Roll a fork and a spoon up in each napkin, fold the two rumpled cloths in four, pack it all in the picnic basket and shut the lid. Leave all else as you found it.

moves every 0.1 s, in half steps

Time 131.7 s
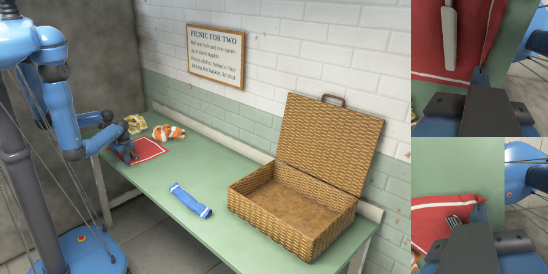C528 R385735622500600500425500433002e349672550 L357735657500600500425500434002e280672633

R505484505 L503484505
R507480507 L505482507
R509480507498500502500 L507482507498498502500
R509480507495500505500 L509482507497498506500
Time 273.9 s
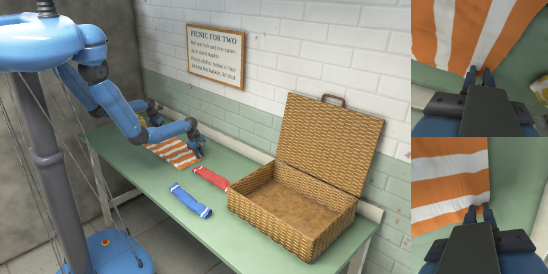C528 R485734635519597517572474565020e418663569 L420734707519597517419506559020e347663647

R502494502 L502494502
R504490503498500502500 L501490504500500502500
R506486503497500504500 L499486504498500502500
R508480503497500504500 L501480504497500504500
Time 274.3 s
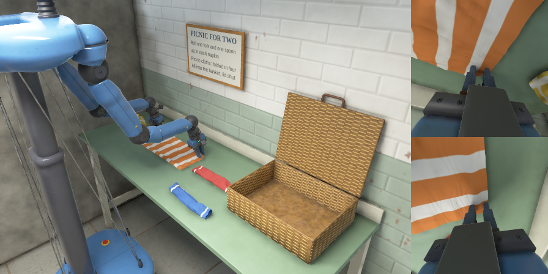C528 R486732635518597516572476565020e419663570 L420732707518597516419505558020e348663648

R507478505495498503500 L501478504497498504503
R505476507495496503500 L502476502497494504500
R503476507495494503505 L500474500495490503505
R501472508495490503500 L501472496493482503500
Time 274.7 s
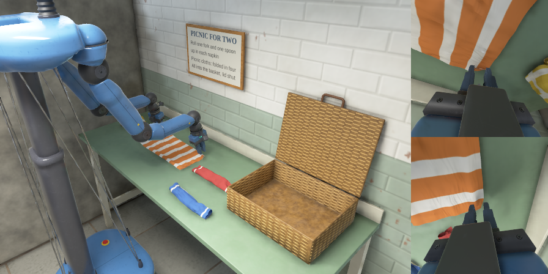C528 R488727637515598514571480568020e422661573 L420726708514598514416504555025e350662649

R497472510493486503508 L499474492492476503504
R493472509493486505500 L499472490492474503500
R495470509493486505504 L500470488493472503503
R495470509493484503500 L500472488493472503500
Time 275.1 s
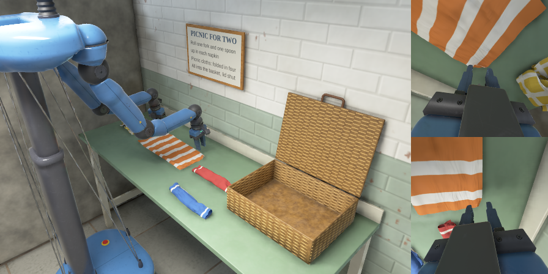C528 R487721638511599511565485575032e424659576 L420721706510599511408505539032e352661650

R495472509493484503500 L500472488492472503500
R495476509493488503500 L499474490492474503500
R495480507495490503503 L499480492494480501503
R497484506498492502500 L499486494496486501500
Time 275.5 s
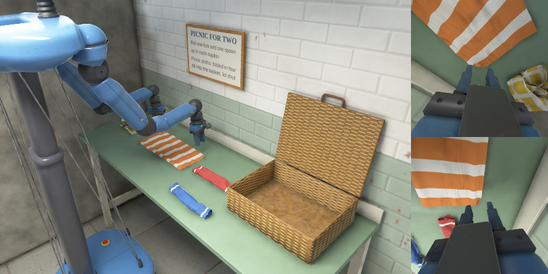C528 R486715640508599507556490582035e426657579 L420715704507600507402505519035e353660650

R497490504498494502500 L501490496498490502500
L500494498
hold
hold
hold
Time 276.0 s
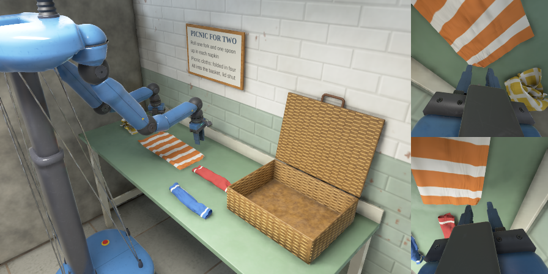C528 R485714641506600506553492584035e426656580 L420713703506600506401505514035e354660651

L501500496498496498500
R500498500500498500500 L503500490498492498500
R498498500500494500500 L507500481498486500500
R498498500500492500500 L510498471498480500500
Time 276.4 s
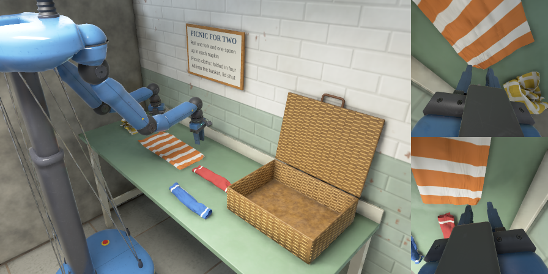C528 R485713641506600506552492585035e426656580 L421714701506600505400506507035e354660650

R498500498498490502500 L511498465496474497500
R498500498498490502500 L512500461496470497500
R498498500500490502500 L514500460496470497500
R498498500500490502500 L514498460494470497500
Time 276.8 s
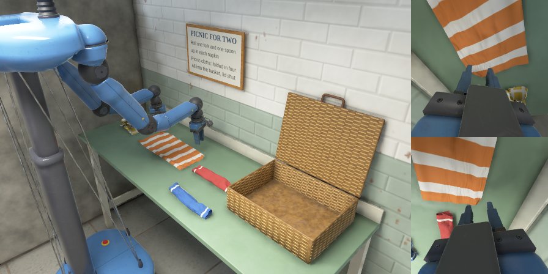C528 R485714641504600505545493589035e427656580 L424713693507600505401507485035e353661646

R498498500500488502500 L514498458494470497500
R498500500498488500500 L514500460496470497500
R498500500498490500500 L514500460496470497500
R498498500500490502500 L514500460494468497500
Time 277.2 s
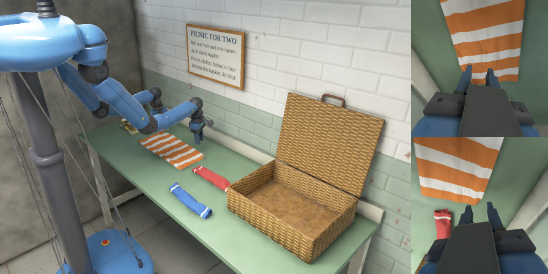C528 R484714641503600505537495593035e427656580 L427713684508600503408509462035e353662643

R498498500500488502500 L514498460494468497500
R498498500498488502500 L516498462496470497500
R498498500498490502500 L516498460496470497500
R498498500500490500500 L514500460494470497500
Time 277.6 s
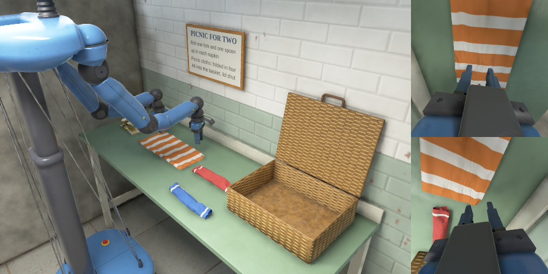C528 R484713641502600504529496596035e428655581 L431713675510600502420509441035e353663640

R496500499500488500500 L514500460494470497500
R496500499498488502500 L514498460496470497500
R498498500498490502500 L514498460496468497500
R498498500500490502500 L514500460494468497500
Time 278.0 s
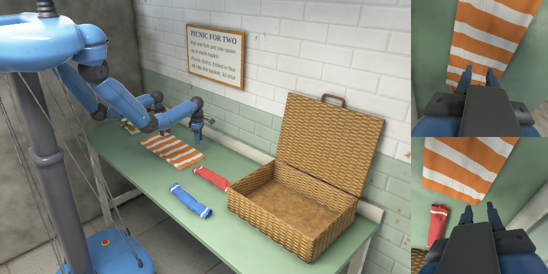C528 R483713641501600503521497598035e428655581 L434713666511599501436508423035e353663637

R498500500500490502500 L514500460494470497500
R498500500500488502500 L514498462496470497500
R498500500498488500500 L514498460496470497500
R498498498498490500500 L514500460494470497500
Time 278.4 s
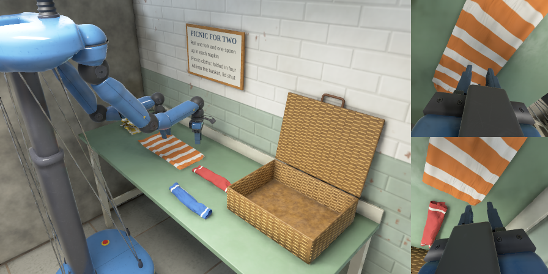C528 R483713641499600503513498599035e428654582 L437713658513599501454507411035e353664634

R496498499500490502500 L514500460494468497500
R498498500500488502500 L516498460496468497500
R498500500498488502500 L516498462497470495500
R498500500498490502500 L514498462495470495500
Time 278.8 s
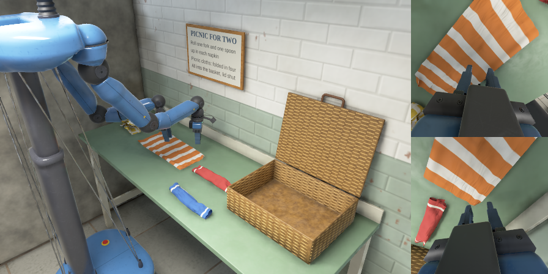C528 R483713641498600501505499600035e428654582 L440713649515599501477505403035e354664631

R498498500500490502500 L514500462494470497500
R498498500500490500500 L514500462496470497500
R498498500500490500500 L513498464496474497500
R498498500500492502500 L510498471496478497500
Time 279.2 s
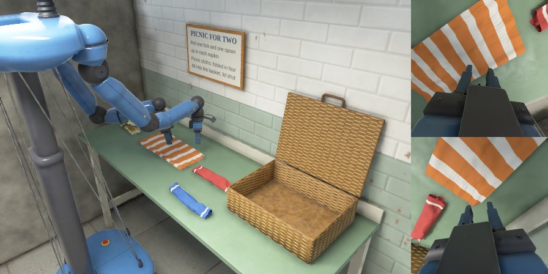C528 R482713641497600500497499600035e429654582 L443713641517599502500502400035e355663628

R500498500500494502500 L507498481496484499500
L504500486498490500500
R498500500
hold
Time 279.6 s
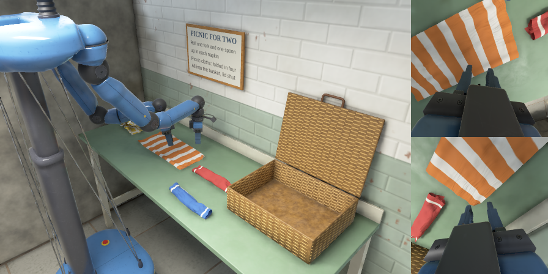C528 R482713641496600500493500600035e429653583 L445713636518598502511500401035e355663627

L500498500
hold
B500500501
B500500507
B500499518
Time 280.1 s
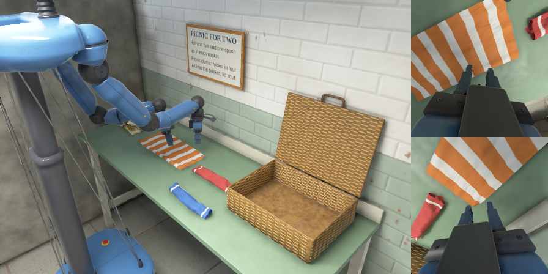C528 R481713642496600500492500600035e429654583 L444713637518598502511500401035e355663628

B500498531
B499498544
B499498554
B499498562
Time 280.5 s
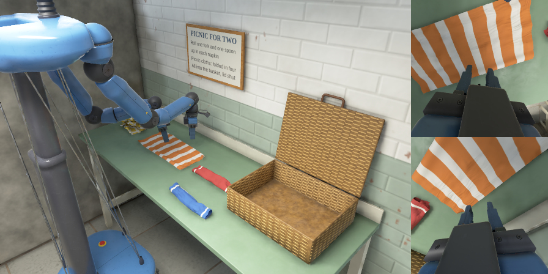C528 R474713655496600500482499598035e427654594 L437713647517598504522500402035e348663628

B500497568
B499497571
B499496573
B499497572
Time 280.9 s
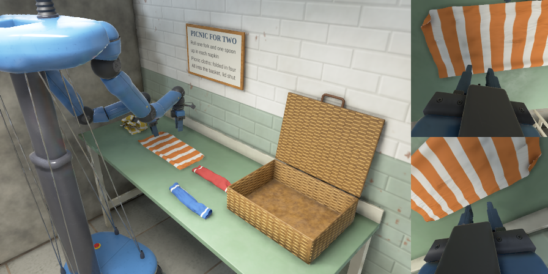C528 R450713684496600499459500591035e420654611 L417713667516598508545500411035e336663627

B500497568
B500497563
B499497555
B499498545
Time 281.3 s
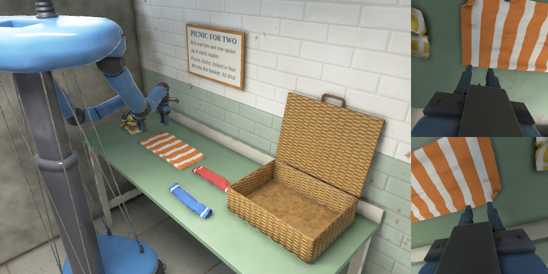C528 R429713700497600498443500582035e412653624 L399713678514598510560500420035e326663624

B500499533
B500499521
hold
hold
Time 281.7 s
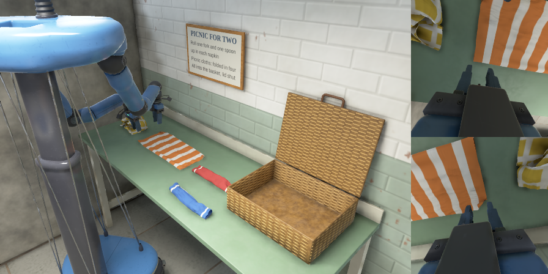C528 R417713707497600498436500577035e408653629 L389713682514598512567500426035e322663622

hold
hold
hold
hold
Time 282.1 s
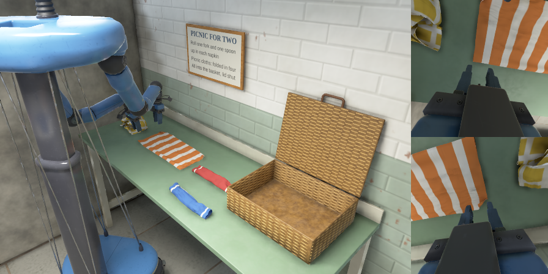C528 R417713707497600498436500577035e408654629 L390713682513598512567500425035e322663622

R500504500 L500504500
R500518500e500518500 L500518500e500518500
R500532500e500536500 L500532500e500536500
R500542500e500544500 L500542500e500544500
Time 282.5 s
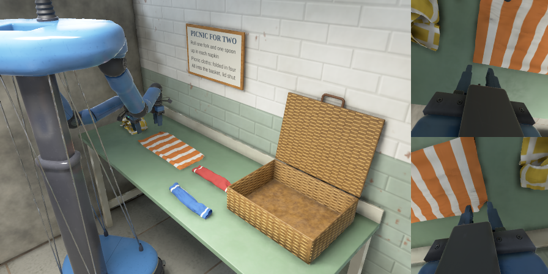C528 R417717707497600498436500577035e408657629 L390717682513598512567500425035e322667622

R500540500e500542500 L500540500e500542500
R500532500e500536500 L500532500e500536500
R500516500e500520500 L500516500e500520500
hold
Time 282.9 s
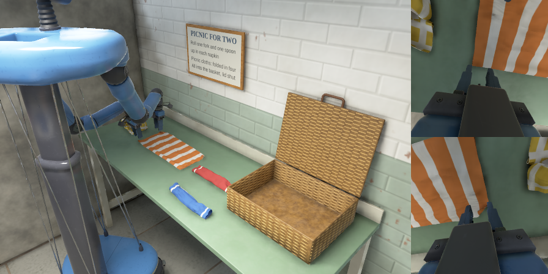C528 R417724707497600498436500577035e408665629 L390724682513598512567500425035e322675622

hold
hold
hold
R498504500 L500504500
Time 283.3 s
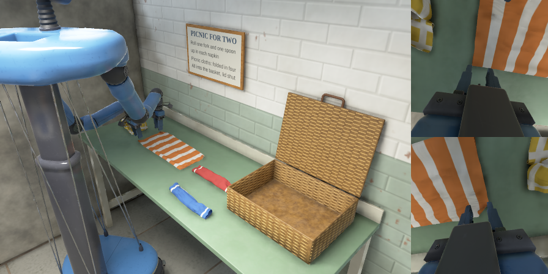C528 R417724707497600498436500577035e408665629 L390724682513598512567500425035e322674622

R498506500 L500506500498500502500
R498510500498498498500 L502510502496500501500
R498514502499498496500 L501516504496500501500
R497520504501498496500 L501520504493498503500
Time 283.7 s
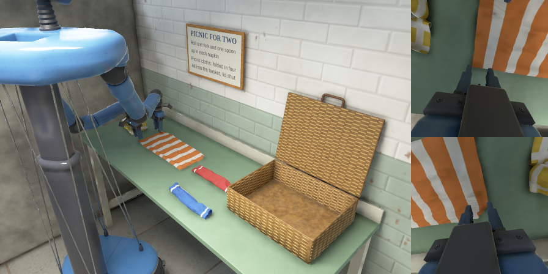C528 R417726707498600497435501576035e408664629 L390726682512599509567499425035e323674624

R497524504499498496500 L503522505493498503500
R495524503499498496500 L503524507493500503500
R495522503499498496500 L503524507493500503500
R495520503499498496500 L503520505494498501500
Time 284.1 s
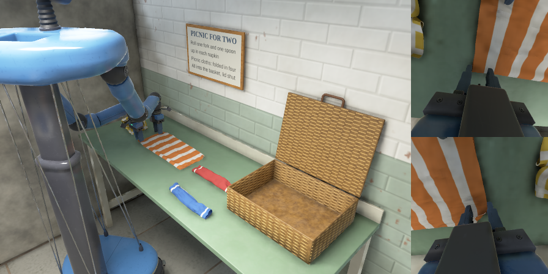C528 R416732708502600496434504575035e407663631 L391732684510599504567496426035e326671627

R497516504501498496500 L502516502494498501500
R498512502 L502510502496500501500
R498506500 L502506502
hold
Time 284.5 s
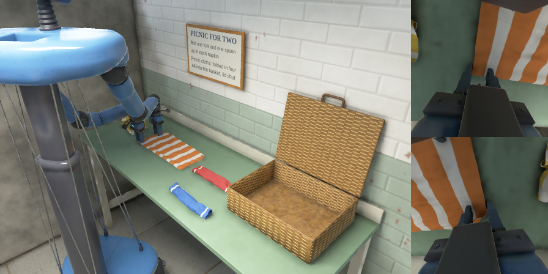C528 R416735708503600496434505575035e406662632 L391735684509600501568494427035e328670629

hold
R500500500
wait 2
R500502500 L500502500
L500506500
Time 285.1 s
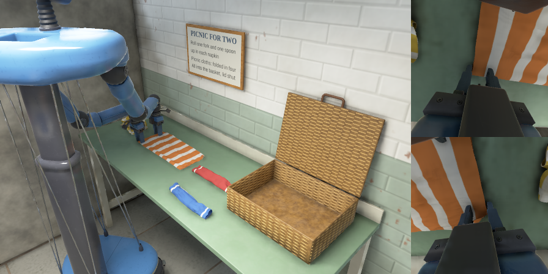C528 R416735708503600496434505575035e406662632 L391735684509600501568495427035e328670629

R500502498 L500506500
R500502498 L500504500
R500504500 L500504500
R500504500 L500506498
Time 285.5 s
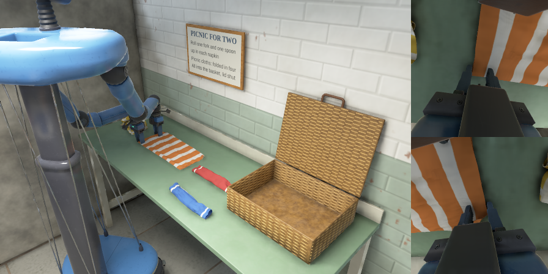C528 R416735708503600496434505575035e406662632 L391736685509600501568495427035e328670629

R500504500
R500506500498500500496 L500504498500500502495
R502506498
R503506496500500500495 L503506496498500500500
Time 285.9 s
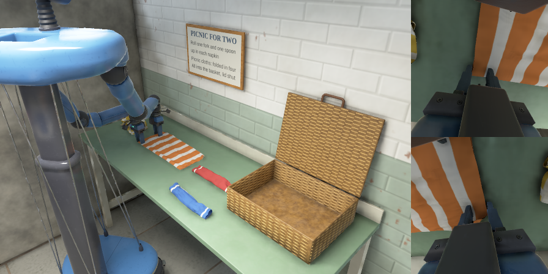C528 R416736708504600496434506575035e406662633 L391736684508600502568496427035e329670629

R505506495
R505506495500500500495 L505506495498500500495
R505506495 L505506495
R505506495500500500495 L505504495500500500495
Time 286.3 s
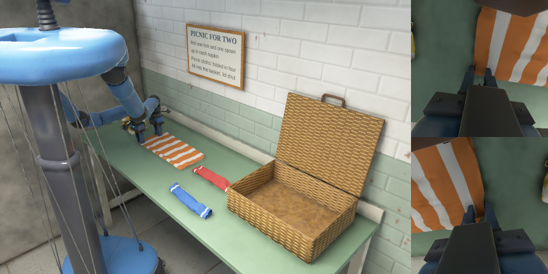C528 R416736708504600497434505575026e406663632 L392736684508600501568495427025e329670629

R505506495
R505506497500500502495 L503506494498500500495
R505506495 L505506495
R505508495498500500495 L505506495500502500495
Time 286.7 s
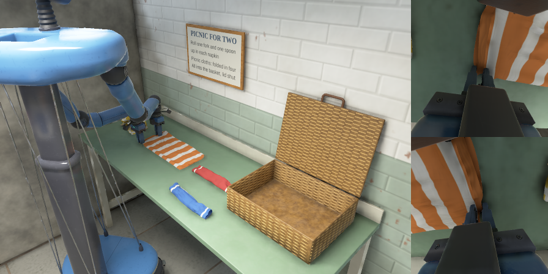C528 R417735707503600497434505575016e407663631 L393736683509600501568495427016e329670629

R505508495 L505506495
R505506497500500500497 L503506494498500500497
R505506495 L503506494
R505508495500500500497 L503506496500500502497
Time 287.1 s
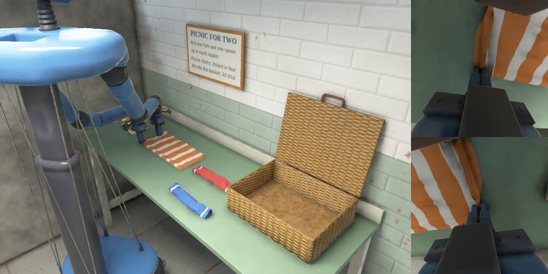C528 R418735706504600496434505575009e407664630 L393736682509600501568495427006e329670629

R505506495 L503506494
R505506495498500500497 L503506494498500500500
hold
R503508496
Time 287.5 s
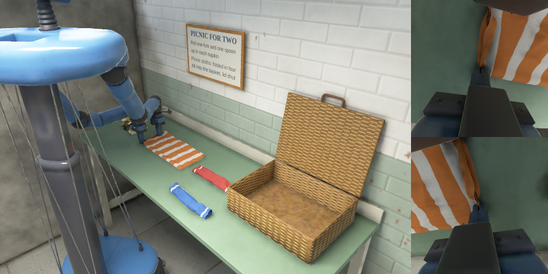C528 R418735706504600496434505575003e407664630 L394736682509600501568495427002e329670629

R502508498500500500505
hold
hold
hold
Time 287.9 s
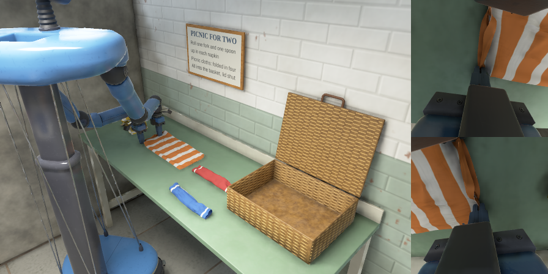C528 R418735706503600496434505575003e407664629 L394736682509600501568495427002e329670629

hold
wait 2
R505502495 L501502496
R507496493502498502500 L503496494
R509486493504498503500 L507484491498500500500
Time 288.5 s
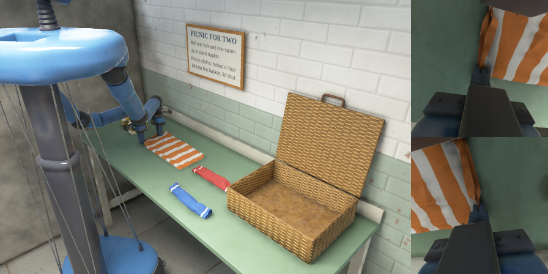C528 R419735705503600497433504574003e407665628 L394735681509600501568494427002e329670628

R510474489505500505500 L510472489
R511464483507502507500 L512464486496500497500
R515460482507502507500 L515460482
R517462482507502507500 L517460482496500497500
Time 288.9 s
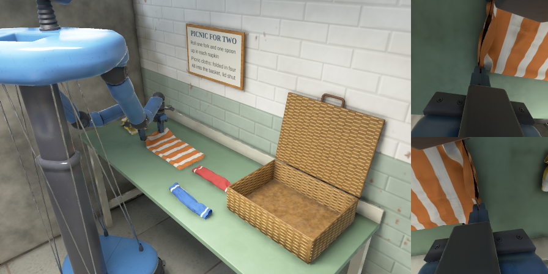C528 R421728702498600502434497575003e409669622 L397728678510599499568492427002e330670628

R519464481509502507500 L519462481497500495500
R519466479509504507500 L519464479497500495500
R520466477509504507500 L520466477497500495500
R522466477511504508500 L522466475495500495500
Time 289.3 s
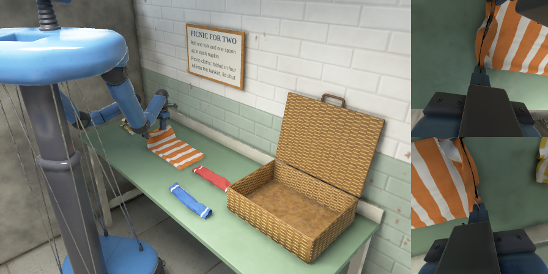C528 R426719697492599510437487576003e411673615 L402719673514599496568487427002e331670626

R522466477511506508500 L522466477
R522468475509506507500 L522468477497500495500
R522468475509506507500 L524468475497500493500
R522470475511508508500 L524470475497500493500
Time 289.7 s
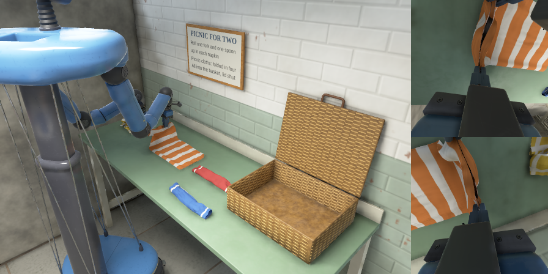C528 R431712691487597519442477578003e412675608 L407712668518598494567483428002e333669626

R524472475511510506500 L524470473497500493500
R524474473509512505500 L524474471497500492500
R524474471509512505500 L524476471499498490500
R526474472512512504500 L526476472499498490500
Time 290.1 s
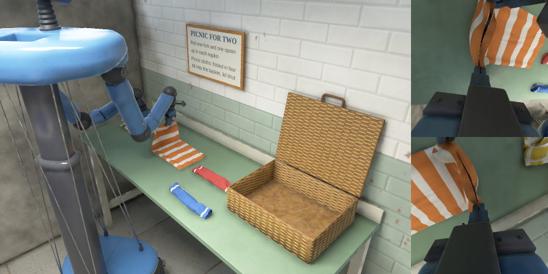C528 R437706685485595528450468581003e413677602 L413706662524597493566478429002e334669624

R526476472512514504500 L527474470499498490500
R526476472509514505500 L527474470499498490500
R526476472509512505500 L526476472499498490500
R526474472510512503500 L526476472497498490500
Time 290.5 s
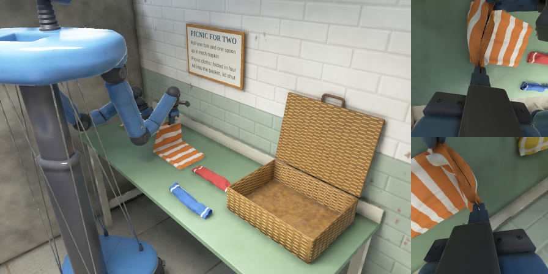C528 R443700679485592537459460582003e413679596 L419700655532595493566473430002e335670621

R526476472510514503500 L526474472497498490500
R522478475509512505500 L524478473499500490500
R519482479508510503500 L519482479499500492500
R514488484506506503500 L512486486
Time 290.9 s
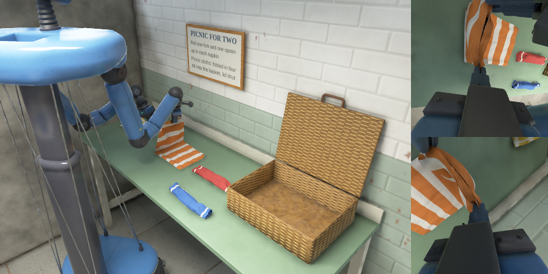C528 R448696673486589544468454583003e413680591 L424696650538592492564468430002e335670620

R509492491504504503500 L507490491501498496500
L505496497
R500498500
hold
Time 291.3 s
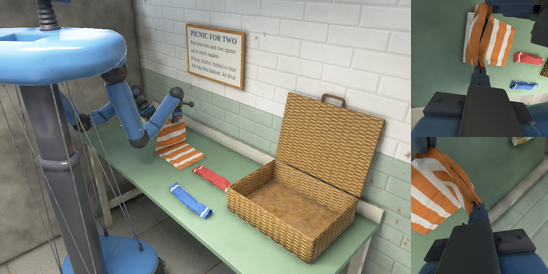C528 R449695673486588545469453583003e413680591 L425695649539592493564467431002e335670619

hold
hold
hold
hold
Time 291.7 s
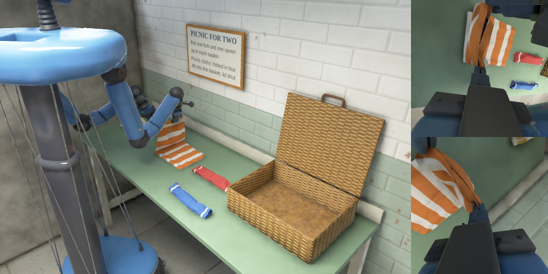C528 R449695673486588545469453583003e413680591 L425695649539592493564467431002e335670619

hold
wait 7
L498500500 B500500499
R495500503 L496500501 B500500498
R493500505 L495498503 B500500496
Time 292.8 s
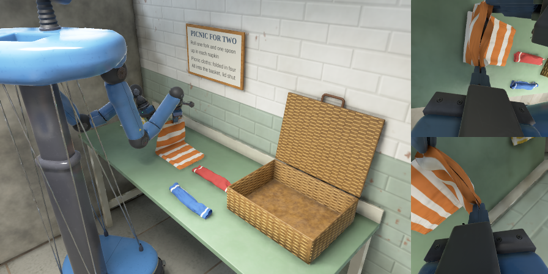C528 R449695673486588545469453583003e413680591 L424695649539592493564468431002e335670619

R493500507500498500500 L495498505500498500500 B500500495
R490498511 L493500507500496500500 B500500493
R488498512502496500500 L491500509500496500500 B500500492
R484500514502496500500 L488500510500496500500 B500500490
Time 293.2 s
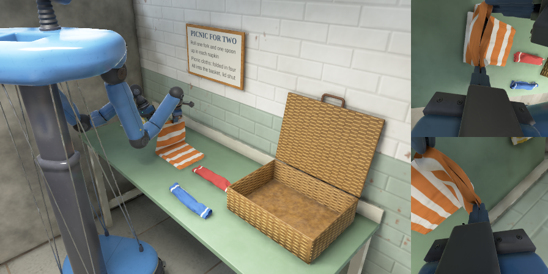C528 R449695673486588545469453583003e413680590 L425695649539592493564468431002e335670619

R482500515500496500500 L486500512500496500500 B500500489
R481498517500494500500 L484500514500494500500 B500500488
R479498521500494500500 L484498516500494500500 B500500486
R478500523500494500500 L483500518500494500500 B500500485
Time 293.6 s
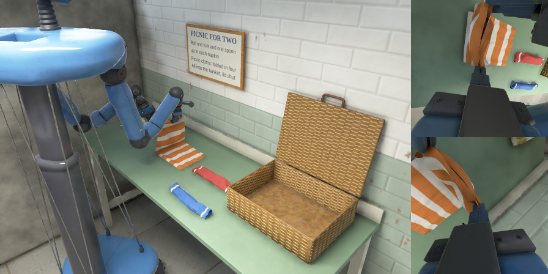C528 R449695673486588545469453583003e414679589 L424695649539592493564468431002e335671620

R476500523502494500500 L481500517500494500500 B500500484
R474498525502494500500 L479500519500494500500 B500500483
R472498526500494500500 L479500521500492500500 B500500481
R472500528500492500500 L479498521500492500500 B500500480
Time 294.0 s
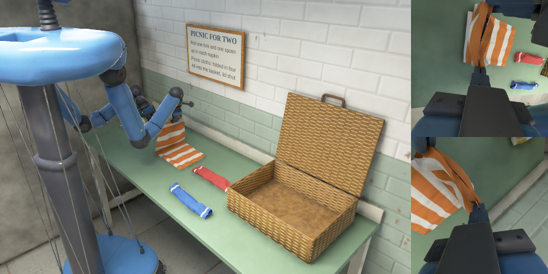C528 R449695673487588545469453583003e415679588 L424695649539592493564468431002e335673621

R472500528500492502500 L476498523500492500500 B500500480
R469498530500492502500 L476500523500492500500 B500500479
R467498532502492500500 L474500523500492500500 B500500478
R467500532502490500500 L474500525500490500500 B500500478
